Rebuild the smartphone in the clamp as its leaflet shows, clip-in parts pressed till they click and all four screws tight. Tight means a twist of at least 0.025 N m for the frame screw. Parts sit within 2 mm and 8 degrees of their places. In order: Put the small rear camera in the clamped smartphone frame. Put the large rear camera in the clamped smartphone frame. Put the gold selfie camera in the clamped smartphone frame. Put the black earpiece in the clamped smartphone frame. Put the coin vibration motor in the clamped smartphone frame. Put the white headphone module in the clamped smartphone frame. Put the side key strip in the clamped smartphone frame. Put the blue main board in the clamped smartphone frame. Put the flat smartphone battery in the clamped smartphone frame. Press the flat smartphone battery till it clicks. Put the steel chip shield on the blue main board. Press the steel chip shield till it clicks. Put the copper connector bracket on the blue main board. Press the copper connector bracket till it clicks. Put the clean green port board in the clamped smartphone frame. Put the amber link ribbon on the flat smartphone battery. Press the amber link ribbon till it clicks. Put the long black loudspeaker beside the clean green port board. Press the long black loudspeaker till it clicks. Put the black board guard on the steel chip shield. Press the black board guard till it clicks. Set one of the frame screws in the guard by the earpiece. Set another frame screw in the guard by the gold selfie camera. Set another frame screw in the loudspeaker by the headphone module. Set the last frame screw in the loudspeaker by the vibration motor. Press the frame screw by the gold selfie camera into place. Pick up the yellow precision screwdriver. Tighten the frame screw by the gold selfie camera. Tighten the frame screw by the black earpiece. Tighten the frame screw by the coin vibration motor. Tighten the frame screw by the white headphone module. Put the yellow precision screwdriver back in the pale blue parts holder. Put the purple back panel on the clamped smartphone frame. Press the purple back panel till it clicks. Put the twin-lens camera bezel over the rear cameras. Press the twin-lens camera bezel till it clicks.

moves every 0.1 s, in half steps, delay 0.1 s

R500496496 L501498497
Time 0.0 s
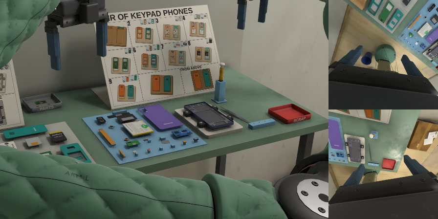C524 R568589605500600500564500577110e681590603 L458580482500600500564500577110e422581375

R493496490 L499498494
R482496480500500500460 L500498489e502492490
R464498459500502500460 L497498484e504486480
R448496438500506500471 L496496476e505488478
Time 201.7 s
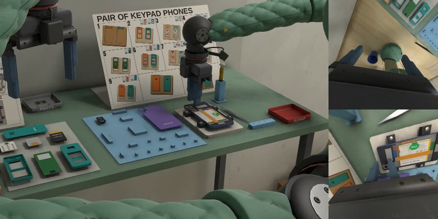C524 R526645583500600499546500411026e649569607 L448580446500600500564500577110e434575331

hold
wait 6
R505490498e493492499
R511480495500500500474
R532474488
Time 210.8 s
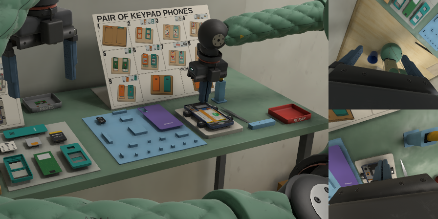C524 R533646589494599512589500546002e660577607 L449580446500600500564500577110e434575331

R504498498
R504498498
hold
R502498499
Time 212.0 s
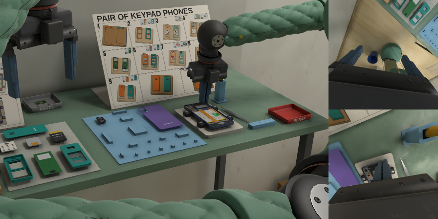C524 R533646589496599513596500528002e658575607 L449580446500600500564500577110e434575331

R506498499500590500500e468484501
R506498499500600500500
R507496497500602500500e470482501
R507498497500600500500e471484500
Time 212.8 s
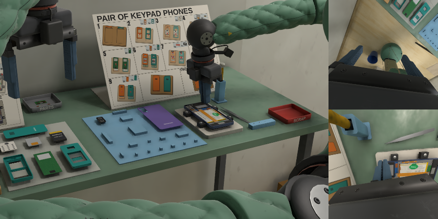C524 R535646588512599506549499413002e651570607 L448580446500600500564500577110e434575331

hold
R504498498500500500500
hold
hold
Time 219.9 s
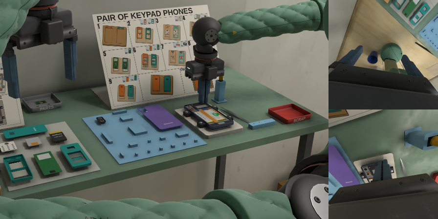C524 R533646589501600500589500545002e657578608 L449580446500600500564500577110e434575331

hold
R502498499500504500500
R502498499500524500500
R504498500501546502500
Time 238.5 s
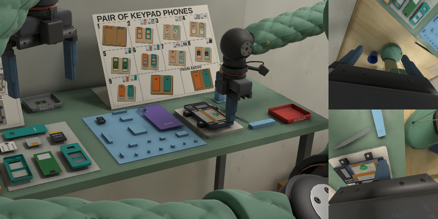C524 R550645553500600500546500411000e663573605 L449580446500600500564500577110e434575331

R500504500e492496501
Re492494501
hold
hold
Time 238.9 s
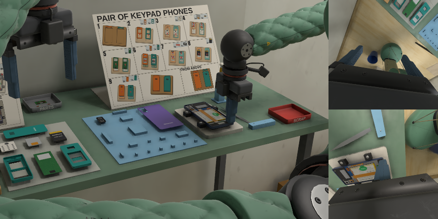C524 R550646553500600500546500411000e663573605 L449580446500600500564500577110e434575331

hold
hold
R501502502
hold
R500502500
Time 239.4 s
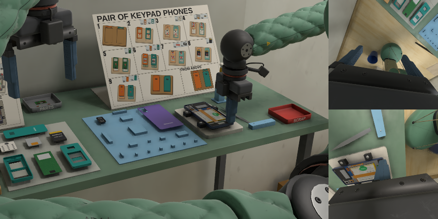C524 R550646553500600500546500411000e663573605 L448580446500600500564500577110e434575331

hold
hold
R501502497
hold
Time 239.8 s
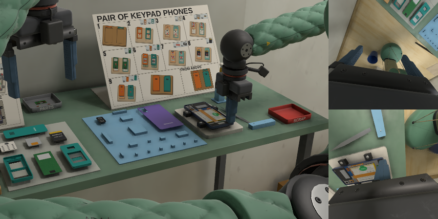C524 R550646553500600500546500411000e663573605 L449580446500600500564500577110e434575331

R502502499
hold
hold
R503502501
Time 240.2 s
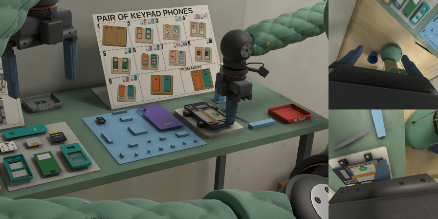C524 R550646553500600500546500411000e663573605 L448580446500600500564500577110e434575331

hold
hold
R501502502
hold
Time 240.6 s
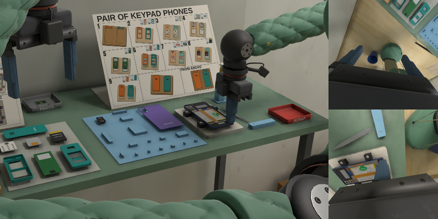C524 R550646553500600500546500411000e664573605 L448580446500600500564500577110e434575331

R500502500
hold
hold
hold
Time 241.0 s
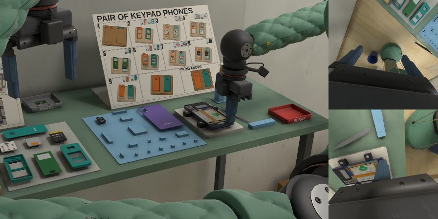C524 R550646553500600500546500411000e663573605 L449580446500600500564500577110e434575331

R502500499
R502498499
R502494499
R502492499500496500512
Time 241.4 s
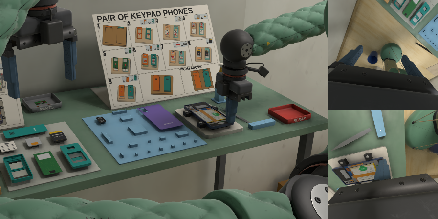C524 R549645553500600500546500411000e663573605 L448580446500600500564500577110e434575331

R502490499500478500500
R500490500500460500500
R501492502500446500500e492500501
R501494502500440500500e492500501
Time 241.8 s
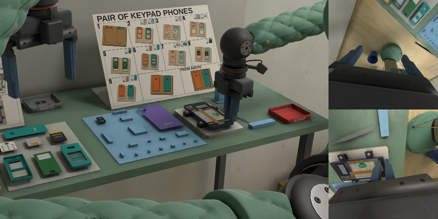C524 R549644554500600500568499427012e663573605 L448580446500600500564500577110e434575331

R498494501500438500500
R498496501500438500500
R499498503500438500500e491506504
R499498503500438500500
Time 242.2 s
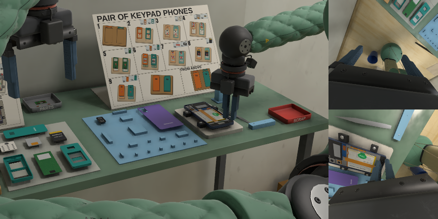C524 R549644554500600500592499460012e663574605 L448580446500600500564500577110e434575331

R499498503500436500500e490500502
R499498503500438500500
R499498503500440500500
R498502501500438500500
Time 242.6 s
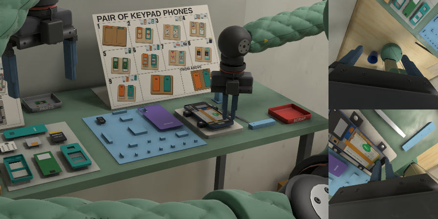C524 R548643555501600500600499507012e663575606 L448580446500600500564500577110e434575331

R498504501500444500500e489506505
R500502500500454500500
R502500499500474500500
R502500499500492500500
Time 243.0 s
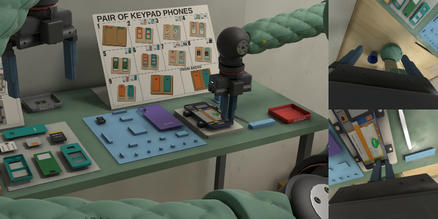C524 R548645555501600500589499545012e662577606 L448580446500600500564500577110e434575331

hold
hold
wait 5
R502500499
R502502499
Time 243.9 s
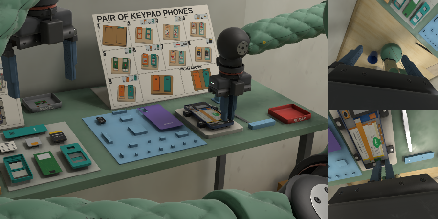C524 R548645555501600500589499545012e662577606 L448580446500600500564500577110e434575331

R502504499
hold
R502500499
R502498499500500500494
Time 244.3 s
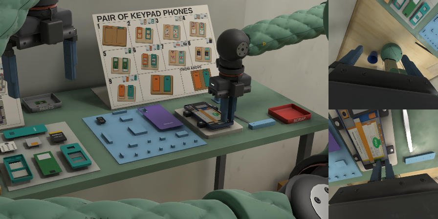C524 R548646555501600500589499545012e662577606 L448580446500600500564500577110e434575331

hold
R502498499
hold
hold
hold
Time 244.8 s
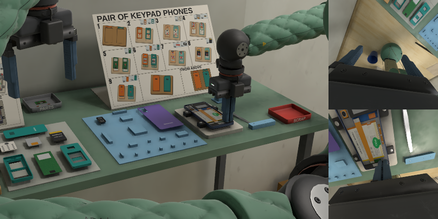C524 R548646555501600500589499545002e662577606 L448580446500600500564500577110e434575331

hold
R501498497
hold
hold
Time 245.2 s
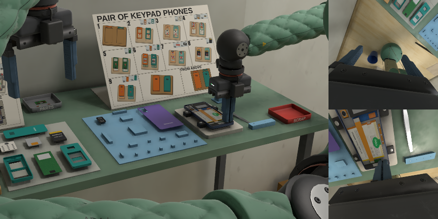C524 R548646555501600500589499545002e662577607 L448580446500600500564500577110e434575331

hold
hold
R503498501
hold
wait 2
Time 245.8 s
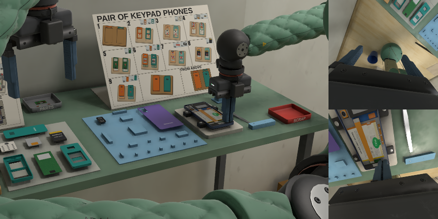C524 R548646555501600500589499545002e662577607 L448580446500600500564500577110e434575331

R501498497
R499498498
hold
R502498499
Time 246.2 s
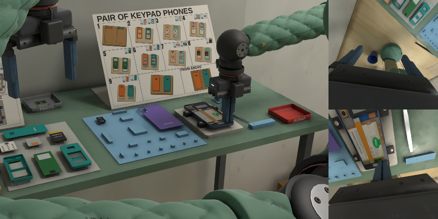C524 R548646555501600500589499545002e661577607 L449580446500600500564500577110e434575331

hold
hold
hold
R502498499500500500510
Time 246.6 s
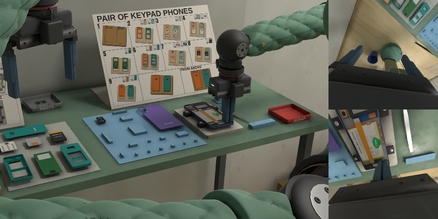C524 R548646555501600500589499545002e662577607 L448580446500600500564500577110e434575331

hold
hold
hold
hold
R502494499
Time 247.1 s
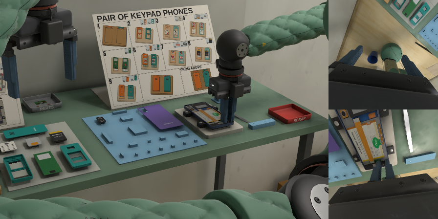C524 R548646555501600500589499545012e662577607 L448580446500600500564500577110e434575331

R502492499
R502490499
R502492499
R502494499
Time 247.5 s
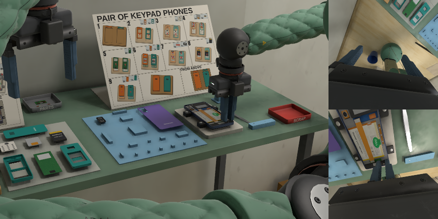C524 R548645555501600500589499545012e662577606 L448580446500600500564500577110e434575331

hold
hold
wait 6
R506490499500506500500e500496500
R513484501500514500488e510494498
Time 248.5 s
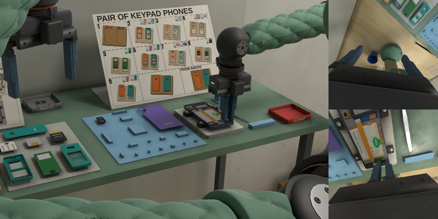C524 R548644555501600500590499544012e662577606 L448580446500600500564500577110e434575331

R521484504501532502500e522498495
R527488506501550502500e528502494
R528492505500558500500
R528494505500558500500
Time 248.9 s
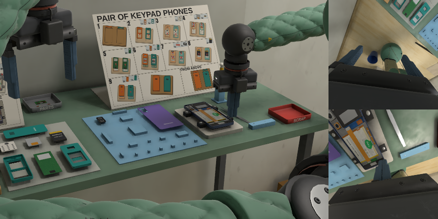C524 R552642556500600500598500517000e669577605 L449580446500600500564500577110e434575331

R527496506500558500500
R527496507500558500500e526512495
R528498505500558500500e528508494
R528498505500560500500e528510494
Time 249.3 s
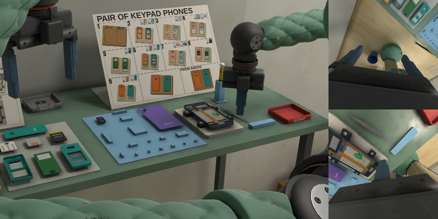C524 R558642558500600500596500473000e677580603 L448580446500600500564500577110e434575331

R528498505500560500500e525512493
R527500506500558500500e524514494
R527502506500558500500e524516494
R527504506500556500500e525516493
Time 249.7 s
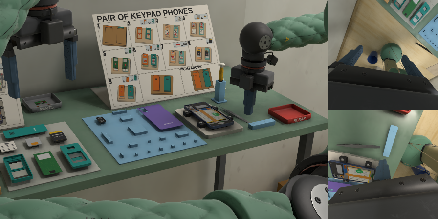C524 R564642559500600499575500433000e684584601 L449580446500600500564500577110e434575331

R526510504500552500500e524518494
R523516503500544500512e520518495
R516520502500526500500
R506518499
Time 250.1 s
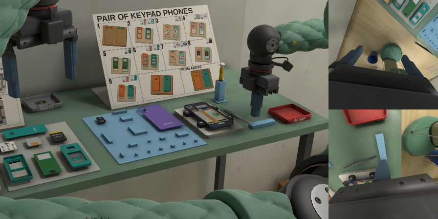C524 R569646560499600499545499411006e690588599 L449580446500600500564500577110e434575331

R499512498
R499508498
hold
hold
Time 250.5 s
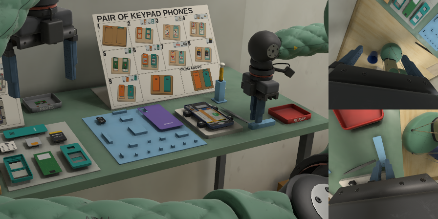C524 R569648560500600499545499411012e689589599 L448580446500600500564500577110e434575331

hold
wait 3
R499498498
hold
hold
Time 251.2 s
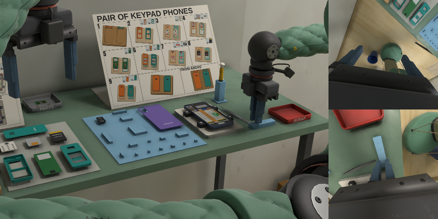C524 R569648560500600499545499411012e689589599 L449580446500600500564500577110e434575331

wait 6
R502500499
R504504498
R503506497
R501502497
hold
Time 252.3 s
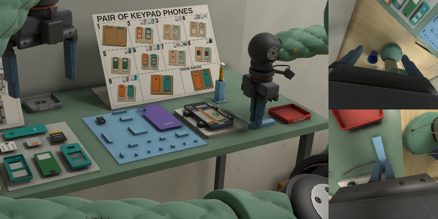C524 R569650560499600499545500411012e689589599 L449580446500600500564500577110e434575331

R502498499500500500494
hold
hold
hold
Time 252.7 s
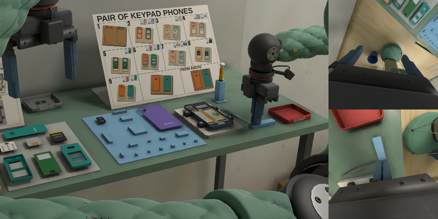C524 R569650560499600499545499411002e689589599 L449580446500600500564500577110e434575331

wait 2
R501488497
R499474498502498499500
R491460495502488499500
R481452491501474497500
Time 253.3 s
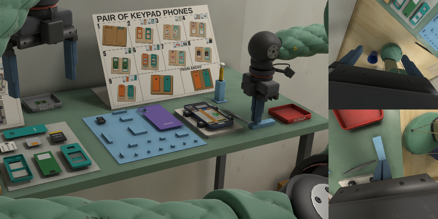C524 R569646560500600500547500412002e688587600 L449580446500600500564500577110e434575331

R470462487503458497500e445454514
R465480485503444497500e439452514
R465490485503440497500
R465492485505440496500
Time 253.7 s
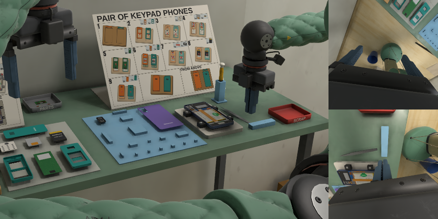C524 R562640558502600502575500433002e677578602 L448580446500600500564500577110e434575331

R465494485505438498500
R463496486504438500500e438474508
R463498486504440500500e444476507
R463498486506438499500e442476506
